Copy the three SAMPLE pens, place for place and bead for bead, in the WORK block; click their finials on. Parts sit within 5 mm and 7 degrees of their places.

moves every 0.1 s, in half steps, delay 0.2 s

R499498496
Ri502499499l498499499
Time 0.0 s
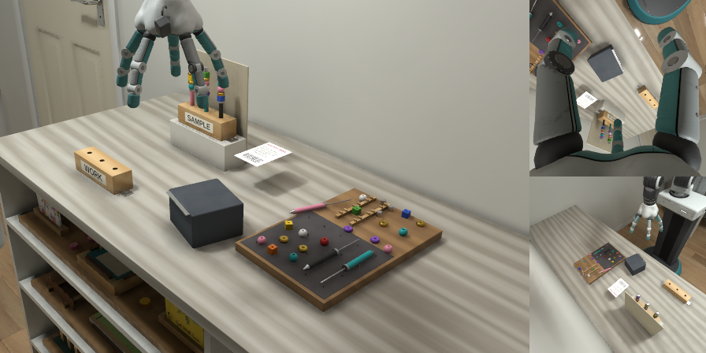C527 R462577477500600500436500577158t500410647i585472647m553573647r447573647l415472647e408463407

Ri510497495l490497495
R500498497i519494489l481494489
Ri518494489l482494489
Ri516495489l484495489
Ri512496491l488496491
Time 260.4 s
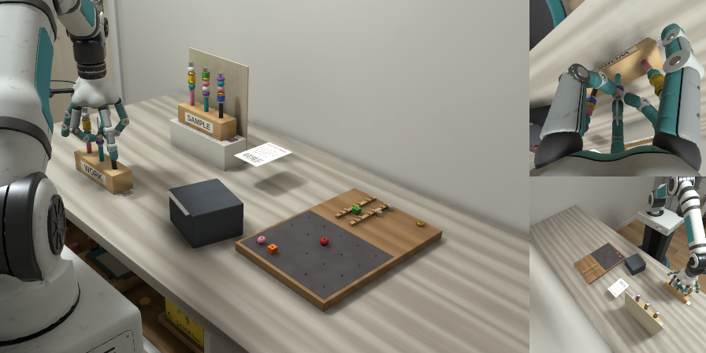C527 R409632545500600500564500577020t500482631i591471645m511515632r489515631l410471644e420531450

Ri515495489l487496491
Ri511496492l490497492
Ri507497494l493498494
Ri504498496
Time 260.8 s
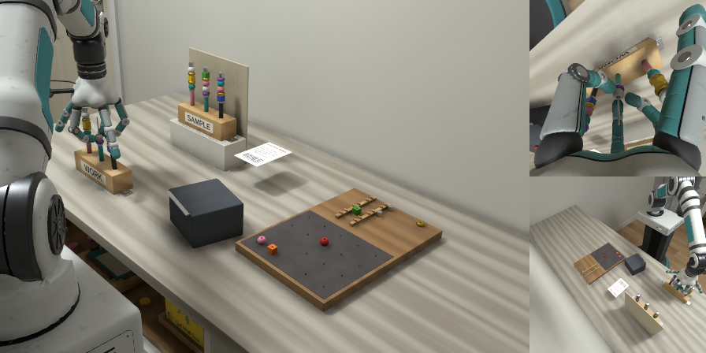C527 R409632545500600500564500577022t500481632i608465633m511515633r489515632l393465634e420531450

R500486497l497499497
R500468497i503499497
R502440499
R503412500
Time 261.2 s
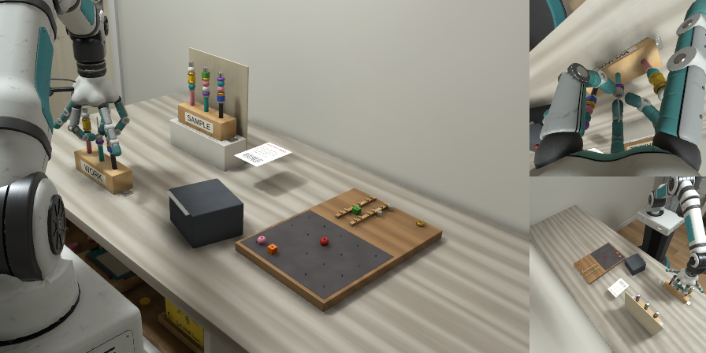C527 R409629545500600500564500577022t500481632i609464632m511515633r489515632l388464630e420530449

R523414484500498500500
R561444451500492500500
R589474429500488500500
R600494420500488500500
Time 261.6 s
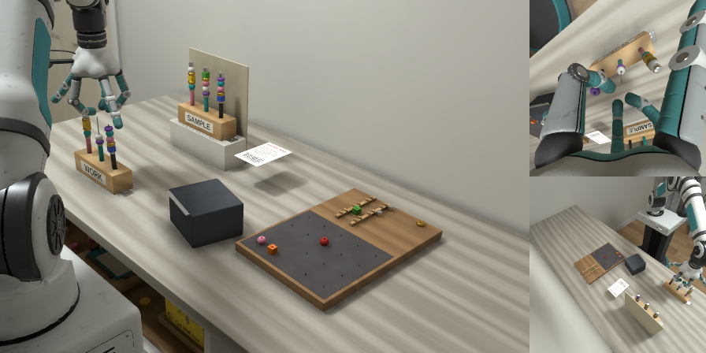C527 R419613538500600501561500580022t500481632i611464631m511515633r489515632l387464629e424522442

R599506419499488498500
R599510419499488498500
R599512419499486498500
R599514419497486500500
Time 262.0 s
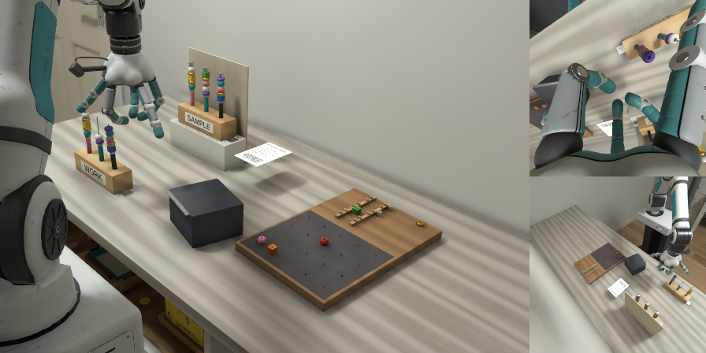C527 R438614523500600501554499584022t500481632i611464631m511515633r489515632l387464629e431511428

R600516420497488500500
R600520420500488500500
R599522419500488500500
R598522420499488498500
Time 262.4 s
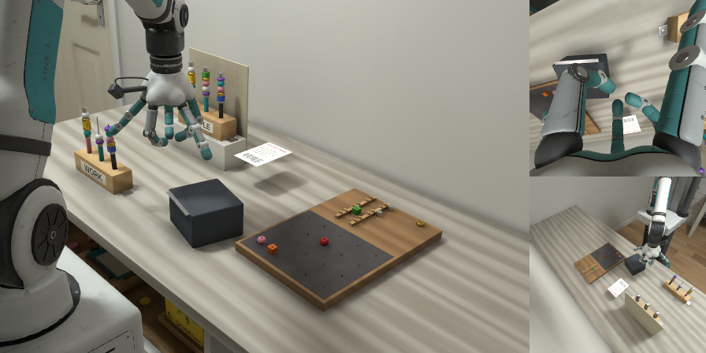C527 R460618505499600500545500589022t500481632i611464631m511515633r489515632l387464629e438507418

R598526420499488498500
R598528420499488498500
R597530423500488497500
R597534423500488497500
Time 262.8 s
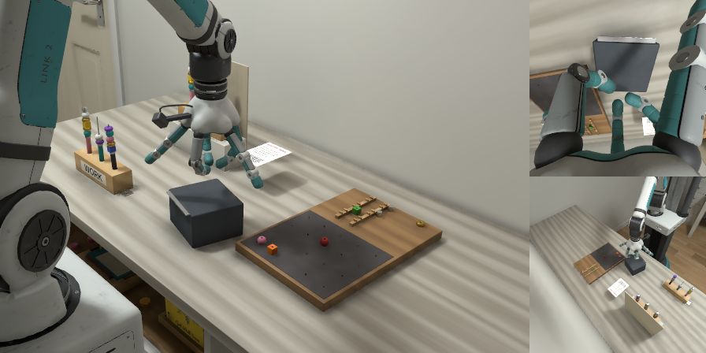C527 R485625485499600500535500594022t500481632i611464631m511515633r489515632l387464629e444505412

R587542430499488498500
R571552441499490498500
R546556462
R520550483
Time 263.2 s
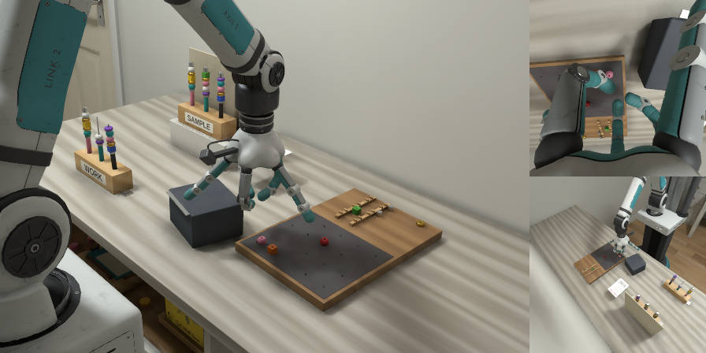C527 R501634472499600500528500596022t500481632i611464631m511515633r489515632l387464629e452506411

R504532495
R499512498
hold
hold
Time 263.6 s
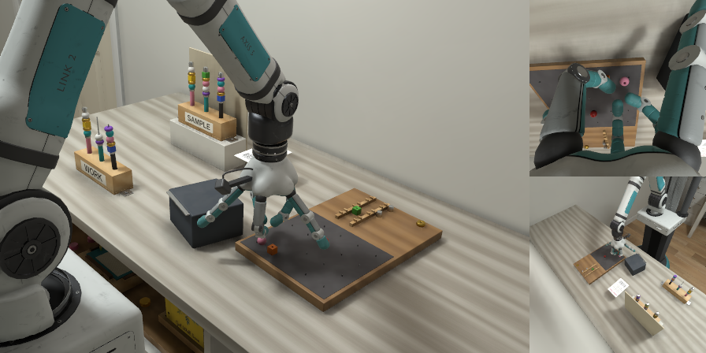C527 R503642470500600500527500596022t500481632i611464631m511515633r489515632l387464629e456509414

R496512505
R491526511
R491528509
R495526504
